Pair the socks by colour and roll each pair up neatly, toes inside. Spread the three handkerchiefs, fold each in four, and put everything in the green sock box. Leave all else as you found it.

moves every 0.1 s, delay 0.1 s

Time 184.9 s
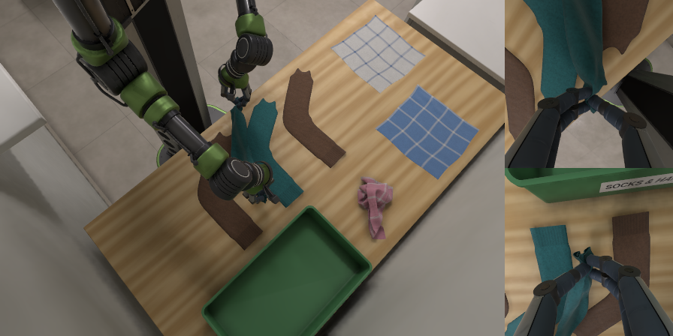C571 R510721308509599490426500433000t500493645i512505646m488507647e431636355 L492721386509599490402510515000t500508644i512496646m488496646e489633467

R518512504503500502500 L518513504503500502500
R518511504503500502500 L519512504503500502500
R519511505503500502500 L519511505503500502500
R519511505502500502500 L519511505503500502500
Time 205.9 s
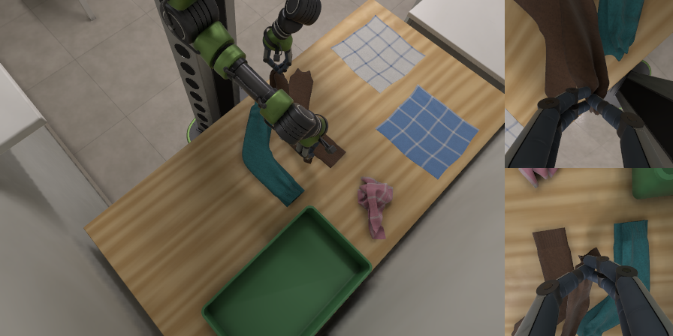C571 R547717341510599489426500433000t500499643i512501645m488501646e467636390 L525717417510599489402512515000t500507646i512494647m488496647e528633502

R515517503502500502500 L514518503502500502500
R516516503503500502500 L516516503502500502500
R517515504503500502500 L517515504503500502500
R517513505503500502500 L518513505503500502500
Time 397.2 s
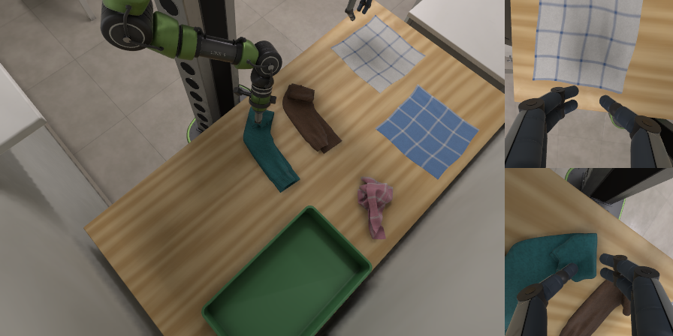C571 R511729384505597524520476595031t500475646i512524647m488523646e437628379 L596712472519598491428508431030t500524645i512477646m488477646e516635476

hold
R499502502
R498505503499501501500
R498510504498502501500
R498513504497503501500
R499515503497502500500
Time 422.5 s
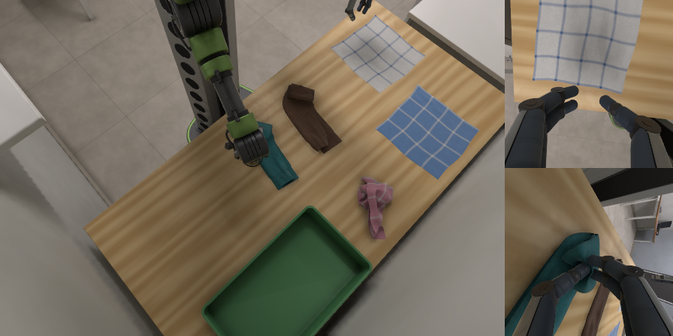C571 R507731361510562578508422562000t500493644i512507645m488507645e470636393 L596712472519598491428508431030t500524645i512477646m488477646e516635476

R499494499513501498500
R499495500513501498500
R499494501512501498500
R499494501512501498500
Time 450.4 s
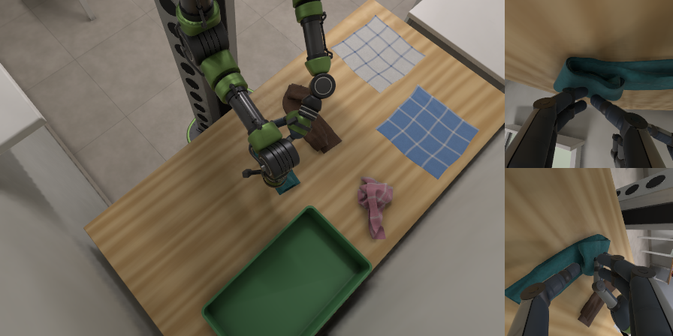C571 R514721337486577562483436575026t500478646i512521647m488521647e473651387 L517732357426564482523500403003t500511646i512490647m488490647e537647453

R514500485492497497500m500503500
R517501481489496497500
R519502479487495496500
R520504479486494495500
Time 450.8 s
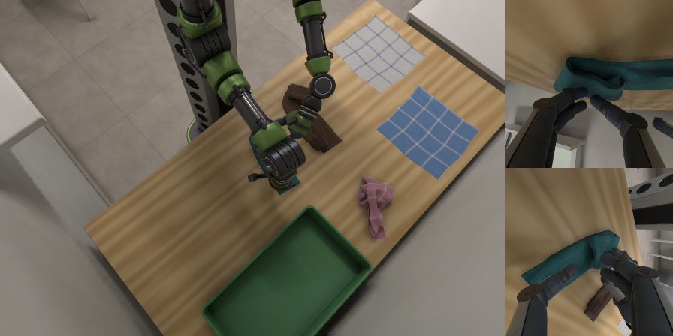C571 R518722331486583554478444580032t500475646i512524647m488524647e474651385 L517732357426564482523500403003t500511646i512490647m488490647e537647453

R519506481485494495500
R517507483485495495500
R515509486485495495500
R514510489485495495500
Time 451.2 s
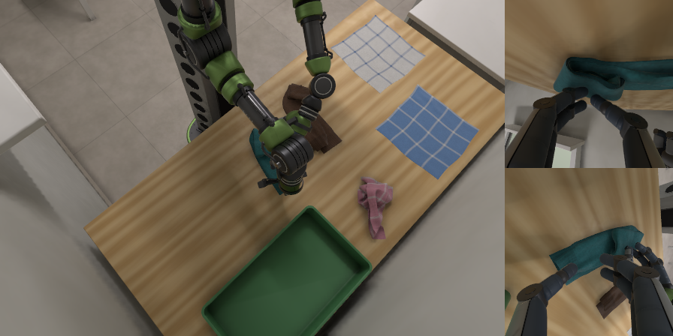C571 R525724323488592536469462587032t500475646i512524647m488524647e474651385 L517732357426564482523500403003t500511646i512490647m488490647e537647453

R512513493485495495500
R510516496486495495500
R508521498488496495500
R506525499489496495500
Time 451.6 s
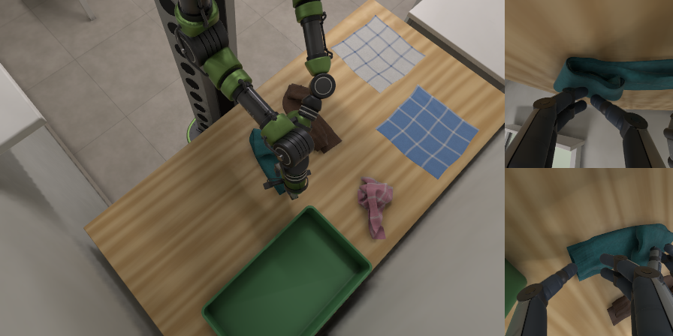C571 R529729320490597522463476590032t500475646i512524647m488524647e472651387 L517732357426564482523500403003t500511646i512490647m488490647e537647453

R504525501491497496500
R502521502493498497500
R502513502
hold
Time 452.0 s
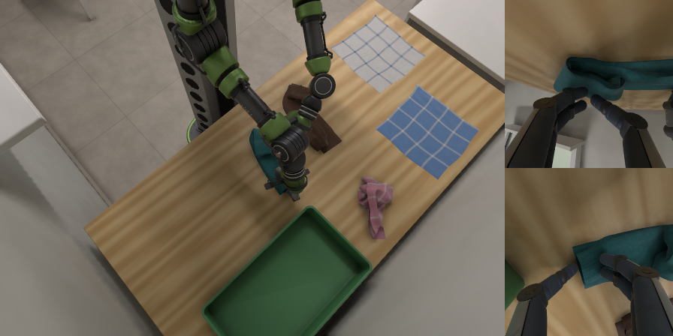C571 R530737320494599512459487590032t500475646i512524647m488524647e470651388 L517732357426564482523500403003t500511646i512490647m488490647e537647453

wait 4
R499500501
R499501501
R499502501
R499503501
hold
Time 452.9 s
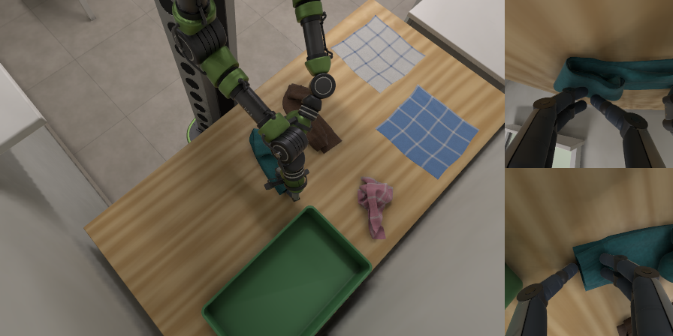C571 R531738320495599511459488590032t500475645i512524647m488524647e470651388 L517732357426564482523500403003t500511646i512490647m488490647e537647453

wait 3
L500500499499499500500
L500499498499497499500
L501499497497495499500
L501499496497494499500
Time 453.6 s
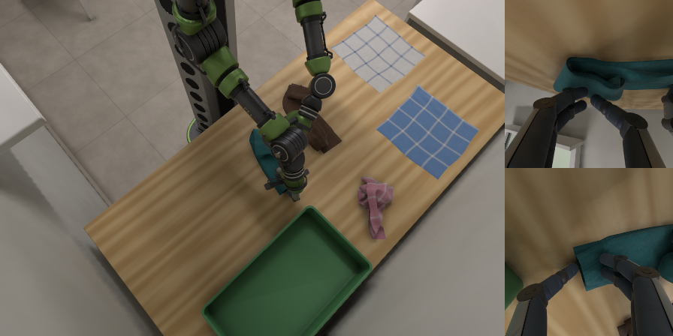C571 R531739320495599511459488590031t500476645i512524647m488524647e470651388 L517732356426564480525499403003t500511646i512490647m488490647e537647454

Rt500498501 L502499495496492499500
L502499494495491498500
L502499494495491498500
L502499493495491498500
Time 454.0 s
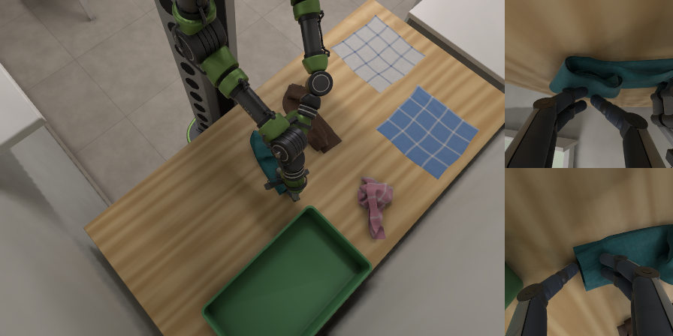C571 R531739320495599511459488590031t500476645i512524647m488524647e470651388 L518732354429564472532495406003t500511646i512490647m488490647e536648456

Rm500499500 L502499493495491499500
Rt500498501 L502499493495491499500
Rt500497501 L502499493494491499500
L502499493495491498500
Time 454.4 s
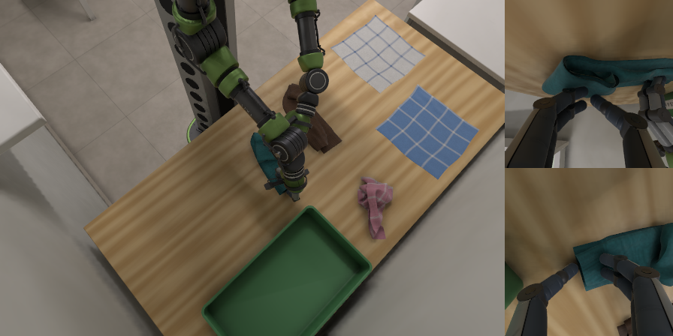C571 R531738320495599511459488590031t500476645i512524647m488524647e470651388 L519732351434563460543488411003t500511646i512490647m488490647e534649459

L502499494495491498500
L502500494496491499500
L502500495496493499500i500500499
L502500497497494499500
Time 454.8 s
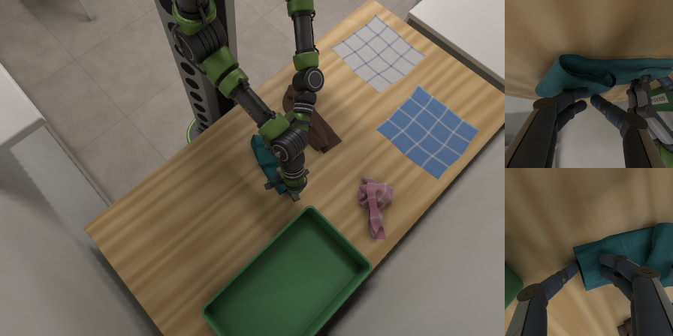C571 R531738320495599511459488590031t500475645i512524647m488524647e470651388 L520732348440562450552482416003t500511646i512490647m488490647e533649460

hold
hold
hold
Rt500497501
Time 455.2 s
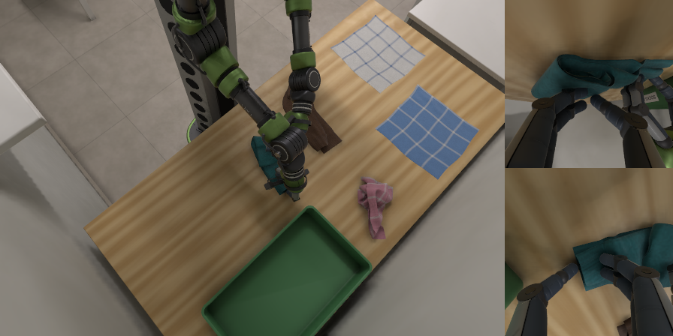C571 R531738320495599511459488590031t500475645i512524647m488524647e470651388 L521732348442561446555480419003t500511646i512490646m488490647e533649460

hold
Rt500496501
hold
Li500501501
hold
Rm500501500
hold
hold
hold
Li500500499
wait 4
Rt500496501
Rt500504500i500495500m500495500
Rt500505500
Ri500495500
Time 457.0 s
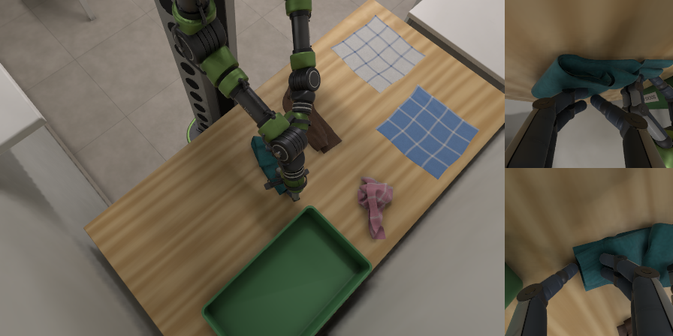C571 R531738320495599511459488590029t500476645i512522647m488522647e470651388 L520732348442561446555480419003t500511646i512491646m488490647e533649461

Rt500505500i500495500m500495500
Rt500505500i500495500m500495500
Ri500495500m500495500
R499502502t500505500i500495500m500495500
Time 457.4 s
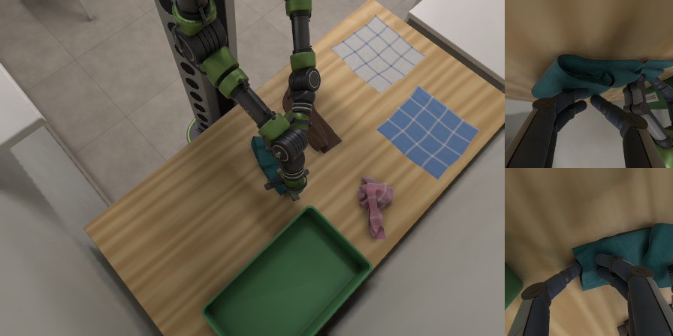C571 R531739320495599511459488590018t500482645i512517647m488518647e470651388 L521732348442561446555480419003t500511646i512491646m488490647e533649461

Rt500505500i500494500m500495500
Rt500505500i500494500m500495500
Rt500505500i500494499m500495500 Li500500501
Rt500505500i500494499m500495500
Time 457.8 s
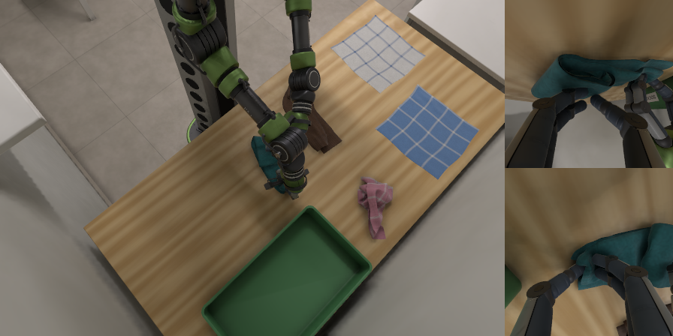C571 R531739320495599511459487590010t500486645i512512647m488515647e470651388 L520732348442561446555480419003t500511646i512491646m488490647e533649461

Rt500505500i500494500m500495500
Rt500505500i500494500m500499500
Rt500506500i500494500
Rt500506500i500493499
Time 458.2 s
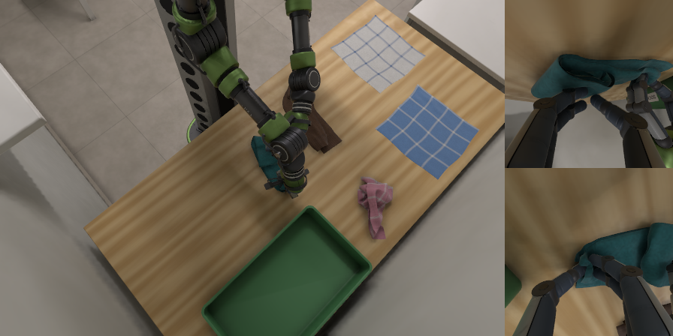C571 R531738320495599511459487590003t500491646i512508648m488513647e471651388 L520732348442561446555480419003t500511646i512490647m488490647e533649461

Rt500507499i500497499 Li500500499
R499502501t500511494i500489495m500491497
Rt500519488i500481491m500483493 Li500500499
Rt500525483i500475487m500478490
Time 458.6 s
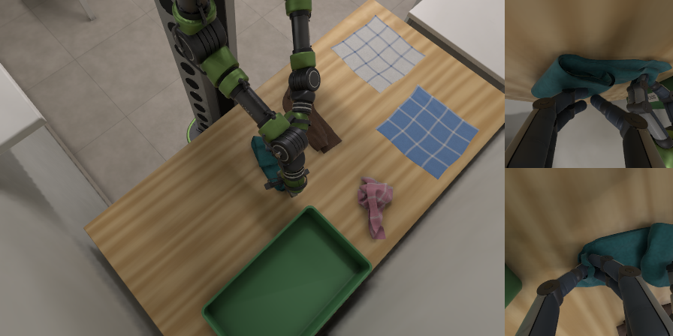C571 R531738320494599511459487590000t500495646i512507648m488511646e471651388 L520732348442561446555480419003t500511646i512490646m488490647e533649461

Rt500524485i500476488
hold
Rm500482492
hold
hold
hold
hold
Li500500501
hold
hold
Li500501500
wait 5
L499498499
L500497498i500500499
L500495497
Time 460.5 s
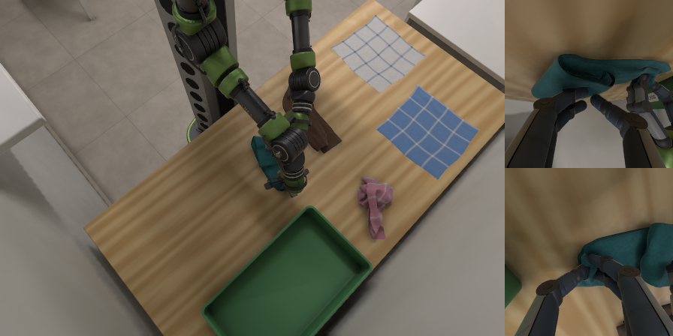C571 R531739320494599511459487590000t500496645i512507647m488510646e470651388 L520731347442561446555480419003t500511646i512491647m488490647e533649461

L500495496
L499496494
L499498493
L498500492
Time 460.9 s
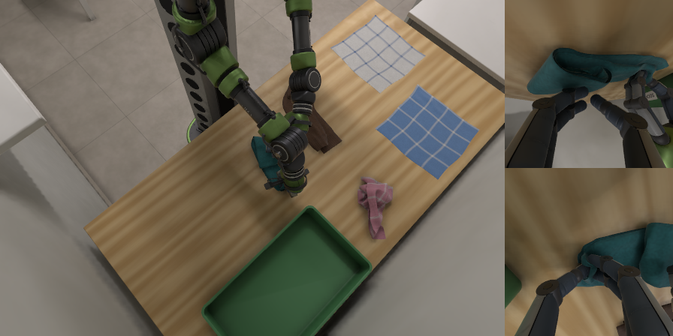C571 R531739320494599511459487590000t500496645i512507647m488510646e470651388 L520730345442561446555480419003t500511646i512491646m488490647e533649459

L498501492
L498504494
L499506497
L499507499
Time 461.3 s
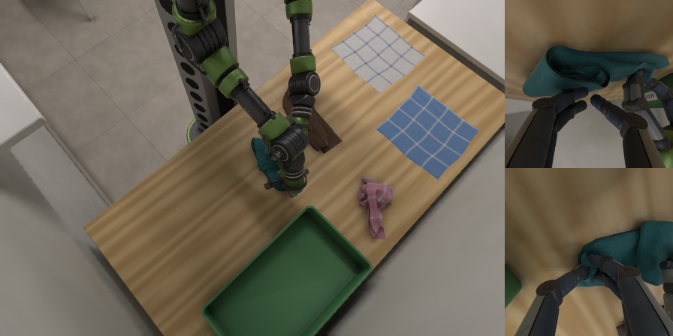C571 R531739320494599511459487590000t500496645i512507647m488510646e470651388 L520731343442561446555480419003t500511646i512491646m488490647e533648456

L499507499
L498506501502503500500i500500501
L498504502503506500500
L498501502505508500500
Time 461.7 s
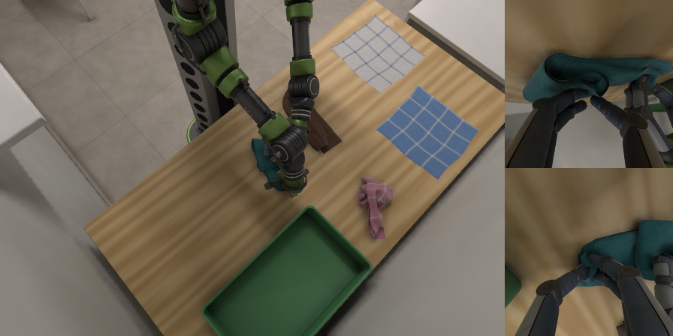C571 R531739320494599511459487590000t500496645i512507647m488510646e470651388 L519733343441562447554481418003t500511646i512491646m488490647e534647453

L498501504506508500500
L497500505506508500500i500499500
L498500507505508500500
L498500507505508500500
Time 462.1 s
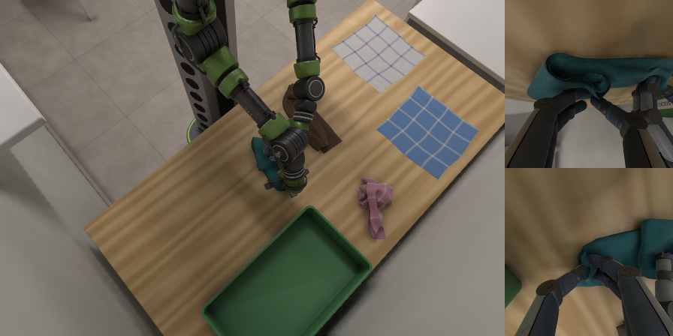C571 R531739320494599511459487590000t500496645i512507647m488510646e470651388 L519734344437565457546486412003t500511646i512492646m488490647e535647451

L498500507504507500500
L497500507503504500500i500498501
L497500508
R500502501 L496500509
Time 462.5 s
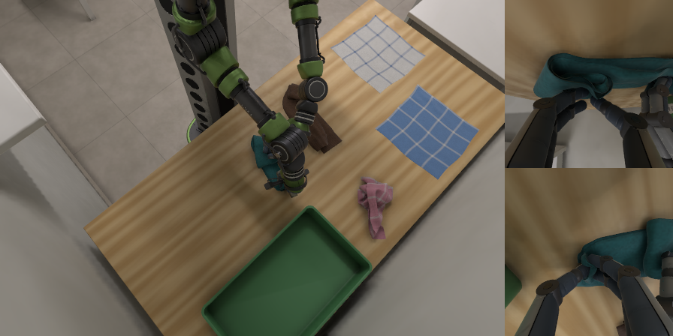C571 R531739320494599511459487590000t500496645i512507647m488510646e470651388 L518734347434566465539491409003t500511646i512491647m488490647e536647451

L496499509
L496499509i500498500
L497500509
L498500507
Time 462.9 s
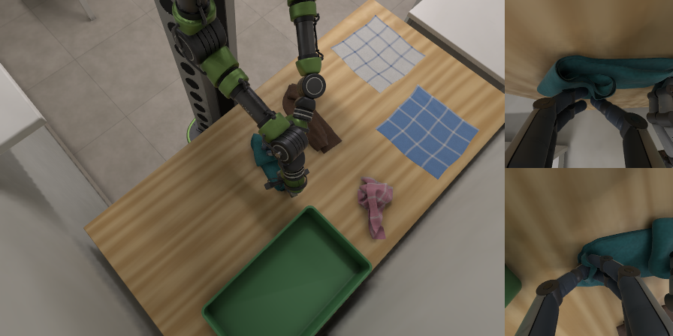C571 R531739320494599511459487590000t500496645i512506647m488510646e470651388 L517734350434567465539491409003t500511646i512490647m488490647e535648455

L498500506
hold
hold
hold
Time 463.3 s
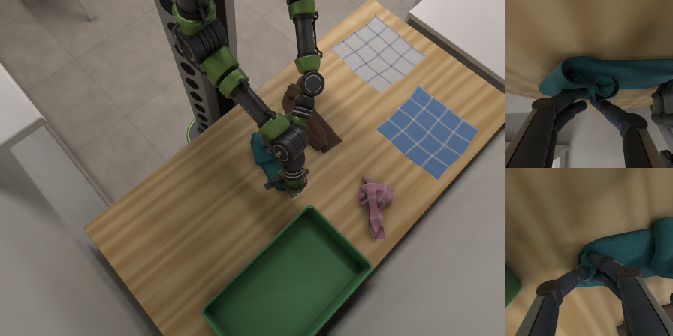C571 R531739320494599511459487590000t500496645i512507647m488510646e471651388 L516734351434566465539491409004t500511646i512490647m488490647e534648456

hold
Li500500501
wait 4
L499499501501502499500i500500499
L499499501502504498500
L499499501503507496500
L498500501504509495500
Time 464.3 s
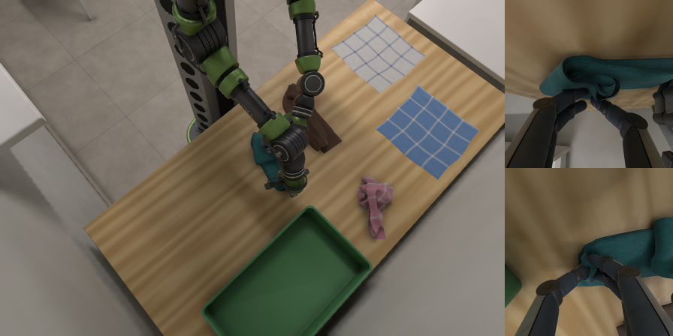C571 R531739320494599511459487590000t500496645i512506647m488510646e471651388 L516734351434568468537491407003t500511646i512491646m488490647e535648455

L498500501505511494500
L497500501506511493500i500499501
L498499501506512493500
L497499501506512492500
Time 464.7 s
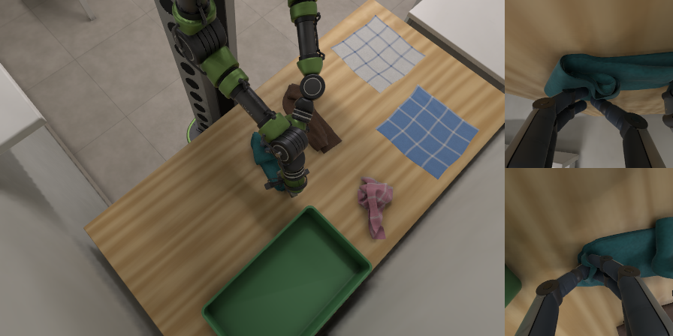C571 R531739320494599511459487590000t500496645i512507647m488510646e471651388 L516734352435573478526494404003t500511646i512491646m488490647e535647452

R499502501 L498500502505512492500
L497500501505512492500i500499500
L497500502505511491500
L497500502505511490500
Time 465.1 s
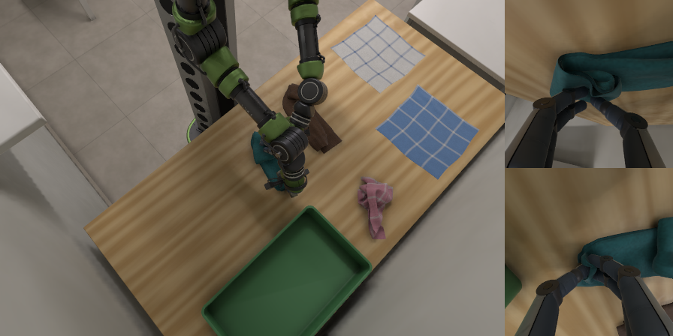C571 R531739320494599511459487590000t500496645i512507647m488510646e470651388 L515734352440580491512498401003t500511646i512491647m488490647e535646448

L497500502505510489500
L497500502504509488500
L497500502504509488500
L497500503504509488500
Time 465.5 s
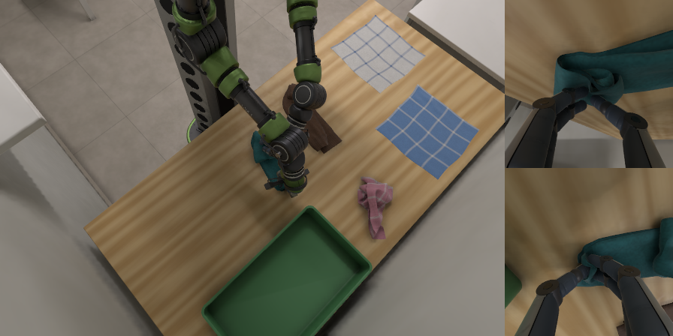C571 R531739320494599511459487590000t500496645i512507647m488510646e470651388 L514734353450587503500503400003t500511646i512491646m488490647e534645445

L497500504504510489500
L497501505503510490500
L497501505502510492500i500499501
L498500506502510495500
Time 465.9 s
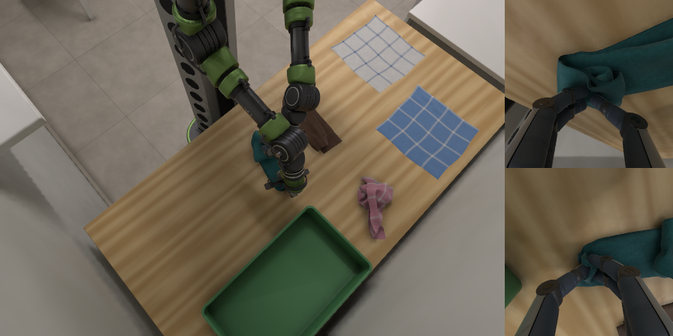C571 R531739320494599511459487590000t500496645i512506647m488510646e470651388 L514735354463592512490508401003t500511646i512491646m488490647e532644443

L498500508502511497500
L499500510502511498500
L499500510501511498500
L499500510501511498500
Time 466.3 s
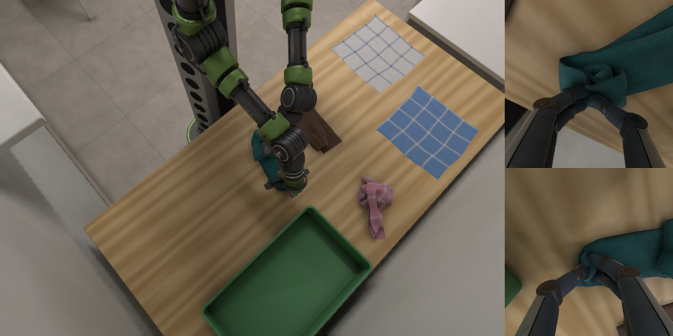C571 R531739320494599511459487590000t500496645i512507647m488510646e470651388 L513735356470594518478511403003t500511646i512491647m488490647e532643441

L499500510501510498500
L499500510501510499500
L500499510500510500500
L500499510500510500500
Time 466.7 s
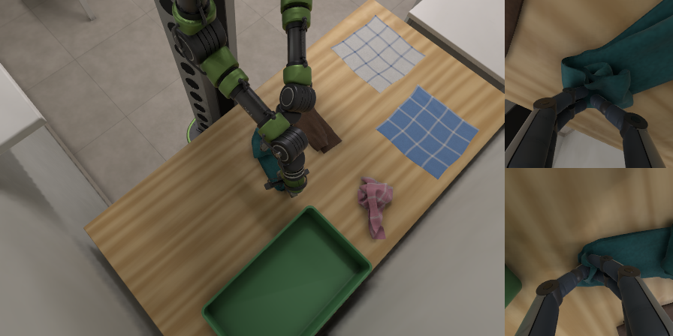C571 R531739320494599511459487590000t500496645i512506647m488510646e470651388 L513735360475594523465513407003t500511646i512491647m488491647e531644442

L500500510500509500500i500498500
L500500509500508500500
L500500507500507500500
L500500506500506500500
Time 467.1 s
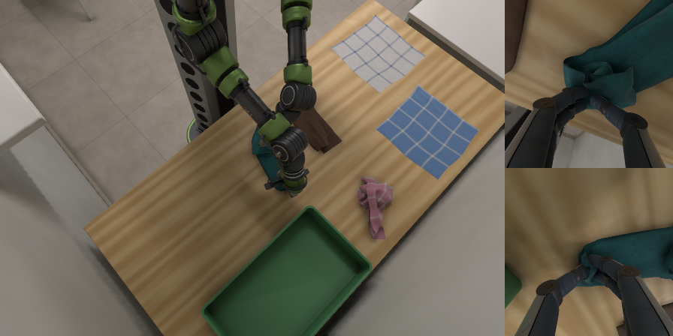C571 R531739320494599511459487590000t500496645i512506647m488510646e470651388 L513735363477594525456513411003t500511646i512490646m488491647e532644443

L500500504
hold
hold
hold
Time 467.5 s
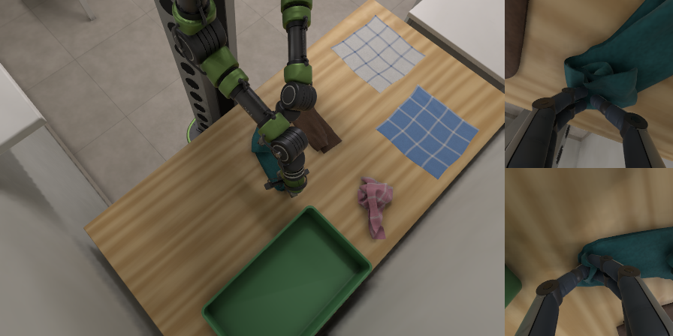C571 R531739320494599511459487590000t500496645i512506647m488510646e470651388 L514735364479594526452513413003t500511646i512490647m488491647e532644443

hold
hold
Li500499501
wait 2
L500499501500499502500
L501498501500498504500i500499500
L502496501501496507500
L503496501501494509500
L503495500501493511500
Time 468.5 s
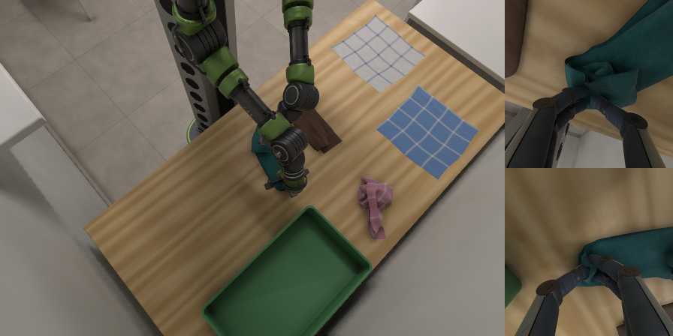C571 R531739320494599511459487590000t500496645i512507647m488510646e470651388 L514734364474593526453511413003t500511646i512490647m488491647e532644443

L504495500501492512500
L504495500501491512500
L506496500501491512500i500501500
L506496500501491512500
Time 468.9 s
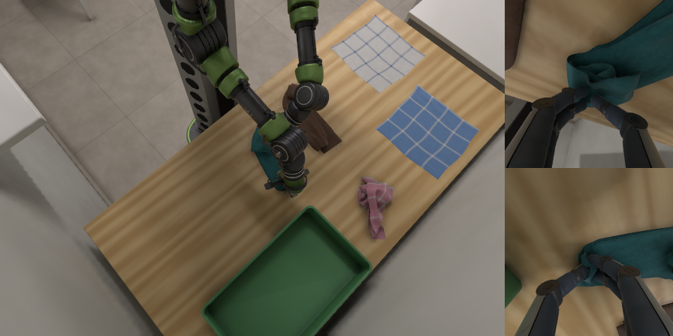C571 R531739320494599511459487590000t500496645i512507647m488510646e470651388 L515733364460588524460507409003t500511646i512490647m488491647e535644443

L507497499501491512500
L507497499501491512500
L506499499501490512500
L506499499501490511500
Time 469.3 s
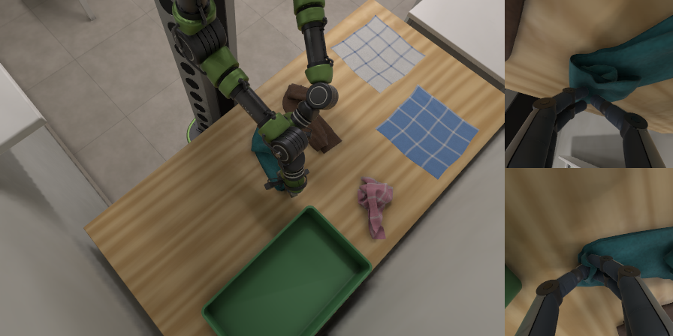C571 R531739320494599511459487590000t500496645i512507647m488510646e470651388 L517731363444580520470503405003t500511646i512491647m488491647e539643442

L506500499501490511500
L506500500501490510500
L505501500500491510500
L504500500500492508500
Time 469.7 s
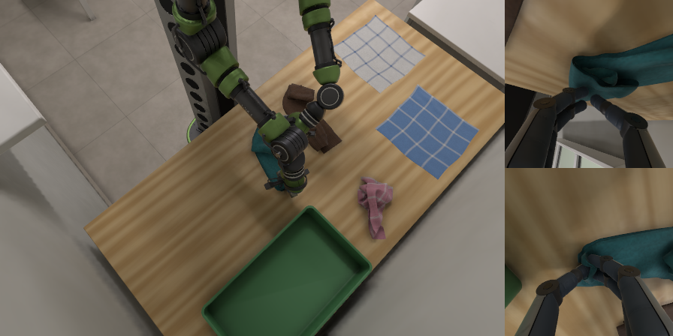C571 R531739320494599511459487590000t500496645i512507647m488510646e470651388 L519731363433573514480501402003t500511646i512491647m488491647e541643441

L504500500500494506500
hold
hold
hold
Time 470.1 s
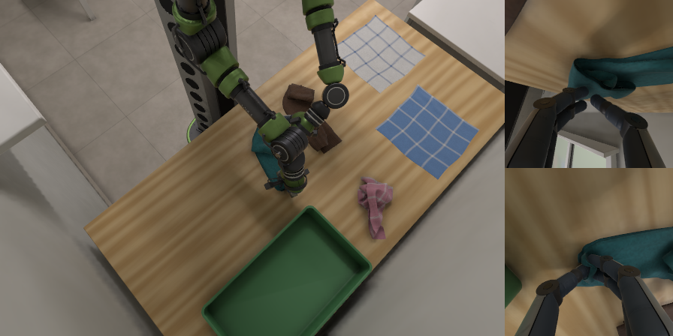C571 R531739320494599511459487590000t500496645i512506647m488510646e470651388 L520731362426567509488500401003t500511646i512491647m488491647e542642441

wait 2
L498498499
L497496498500499500500
L496493497499499499500
L494492496499498498500
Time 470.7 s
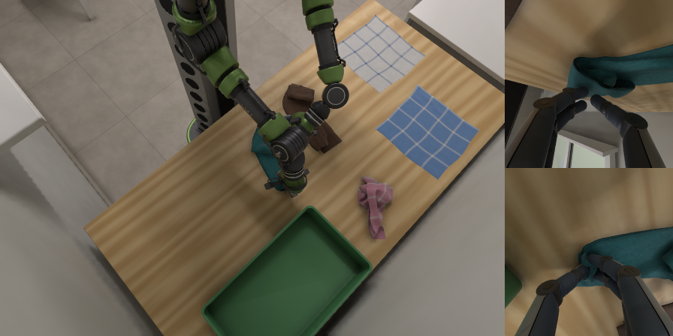C571 R531739320494599511459487590000t500496645i512507647m488510646e470651388 L519731362426567509489500401003t500511646i512491647m488491647e542642441

L493492495499498498500
L492493494500498498500
L492495492500498499500
L491498491
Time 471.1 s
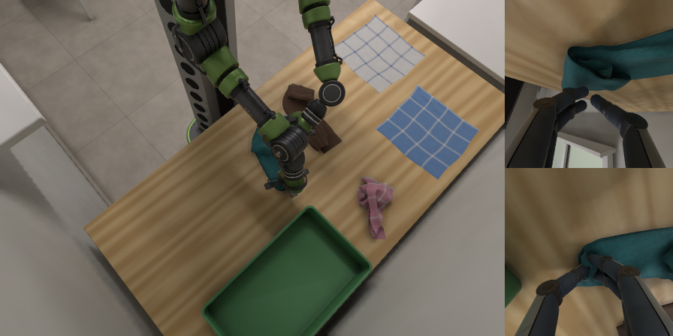C571 R531739320494599511459487590000t500496645i512506647m488509646e470651388 L517728359428569506491500400003t500511646i512491647m488491647e540644444

L490499490
L490500490
L491500492
L493501495
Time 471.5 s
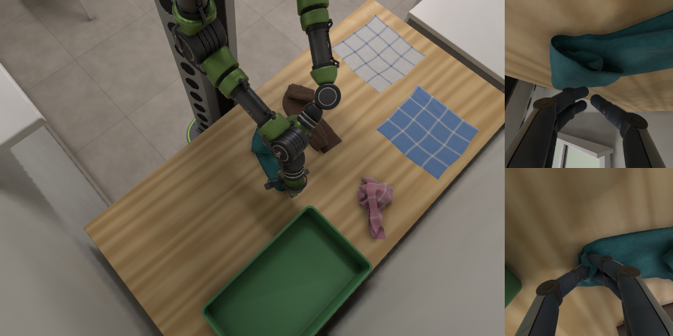C571 R531739320494599511459487590000t500496645i512506647m488509646e470651388 L514728356428569506492500400003t500511646i512491647m488491647e539642441

L495505497
L497509499
L498510501
L498509503
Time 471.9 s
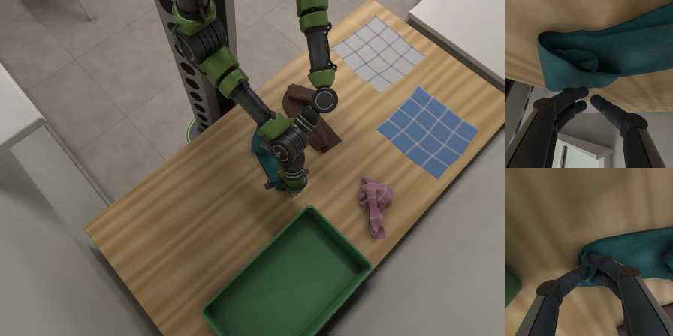C571 R531739320494599511459487590000t500496645i512506647m488509646e470651388 L512730355428569506492500400003t500511646i512491647m488491647e539641438

L499505505
L500503509
L502502513
L503501515
